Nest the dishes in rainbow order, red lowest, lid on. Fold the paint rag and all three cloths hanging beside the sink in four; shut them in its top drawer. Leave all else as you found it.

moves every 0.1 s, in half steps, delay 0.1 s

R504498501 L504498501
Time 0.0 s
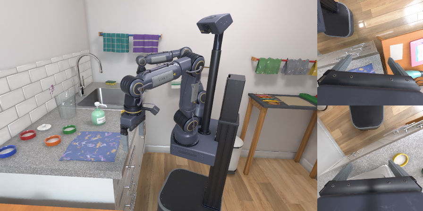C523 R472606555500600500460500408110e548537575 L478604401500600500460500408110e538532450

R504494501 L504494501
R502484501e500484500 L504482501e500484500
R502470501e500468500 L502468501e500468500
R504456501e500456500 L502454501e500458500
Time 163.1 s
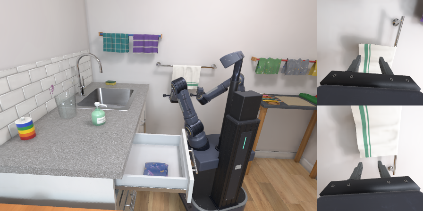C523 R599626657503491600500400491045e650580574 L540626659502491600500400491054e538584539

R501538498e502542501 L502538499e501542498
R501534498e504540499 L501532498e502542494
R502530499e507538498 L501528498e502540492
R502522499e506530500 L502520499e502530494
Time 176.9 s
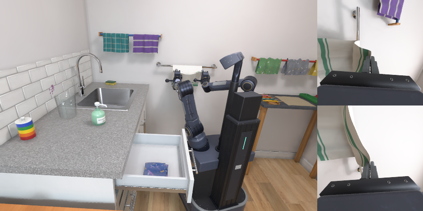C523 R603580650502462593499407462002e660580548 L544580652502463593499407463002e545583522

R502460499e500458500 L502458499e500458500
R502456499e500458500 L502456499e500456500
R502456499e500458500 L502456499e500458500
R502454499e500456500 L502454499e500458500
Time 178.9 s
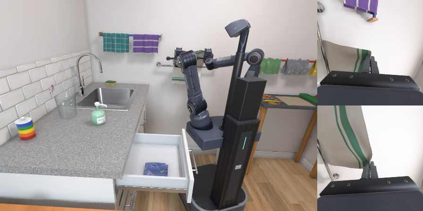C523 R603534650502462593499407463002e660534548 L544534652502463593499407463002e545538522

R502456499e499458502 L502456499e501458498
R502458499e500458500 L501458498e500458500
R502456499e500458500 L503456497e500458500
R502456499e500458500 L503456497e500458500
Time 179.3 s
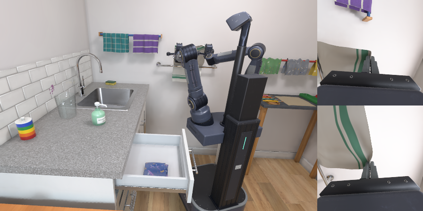C523 R603524650502463593499407463002e660525549 L543524652502463593499407463002e545529522

R502458499e500458500 L502458499e500458500
R502456499e500458500 L502454499e500458500
R502456499e500458500 L502456499e500458500
R503456497e500458500 L502456499e500458500
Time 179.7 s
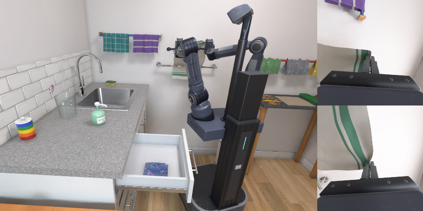C523 R603516650502462593499407463002e660516549 L544516652502463593499407463002e545520522

R503458497e500458500 L502458499e500458500
R502456499e500458500 L502456499e500458500
R502458499e499458502 L502458499e500458500
R502458499e499458502 L502456499e500458500
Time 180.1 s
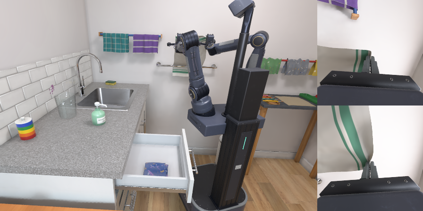C523 R603506650502462593499407462002e660507548 L544506652502463593499407463002e545511522

R502458499e500458500 L503456497e500458500
R502462499e496460499 L503462497e500458500
R503468497e494460498 L502468499e499458502
R502476499e496468499 L501476498e499466504
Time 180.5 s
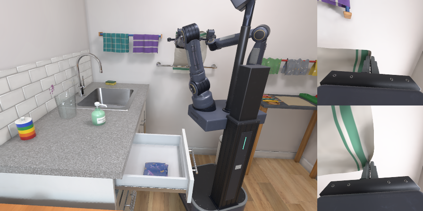C523 R603497650502462593499407463002e660498548 L544498652502463593499407463002e545502522

R502482499e498480499 L502482499e499480502
R502488499e500490500 L502488499e500490500
hold
hold
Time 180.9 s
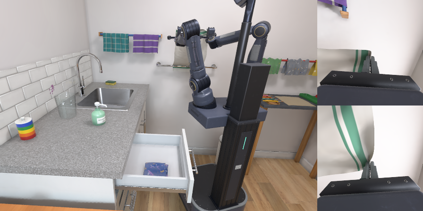C523 R603495650502463593499407463002e659493548 L543495652502463593499407463002e545496522

hold
hold
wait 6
B499500500
B491503500
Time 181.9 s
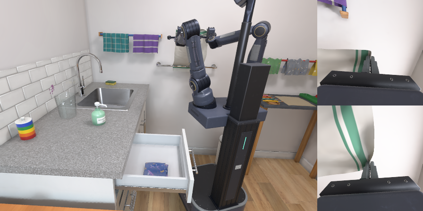C523 R603494650502462593499407462002e659493548 L543495652502463593499407463002e545496522

B477507500
B463512499
B452516499
B446518500
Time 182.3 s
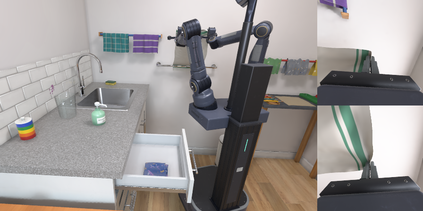C523 R603495642502463593499407463002e660493539 L544495644502463593499407463002e545496512

B445518500
B450516500
B459513500
B472509500
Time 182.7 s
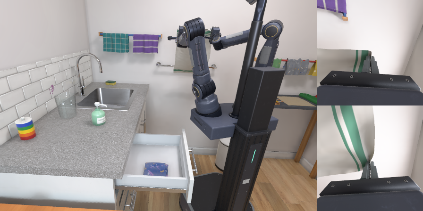C523 R602494616502462593499407462002e658493515 L543494618503463593499407463002e544496489

B485505500
B497502503
B500503509
B499507517
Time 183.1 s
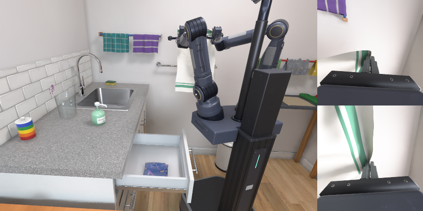C523 R601494609502462593499407462002e658493507 L542495610502463593499407463002e544496481

B497510526
B496514534
B495516541
B494518547
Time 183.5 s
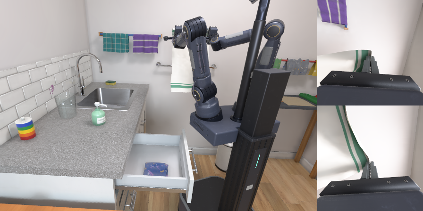C523 R589494605495462593502407462002e653493508 L530495603495463593502407463002e541496473

B494521554
B493524560
B492526568
B491528572
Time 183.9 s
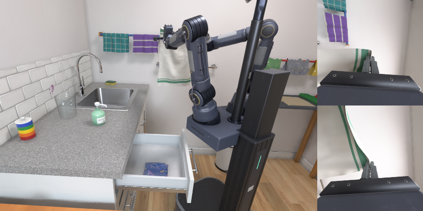C523 R565494594481463591508407463002e643493507 L507495582481463591507407464002e538496456

B490529576
B490530577
B490532582
B489533584
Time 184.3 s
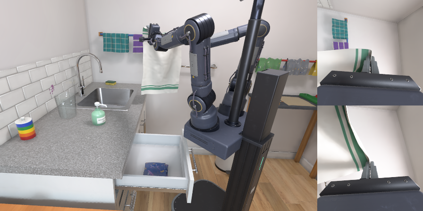C523 R538494574464463585514407465002e630493504 L483495552464463586514407466002e538496430

B489532584
B489533586
B489532584
B489532582
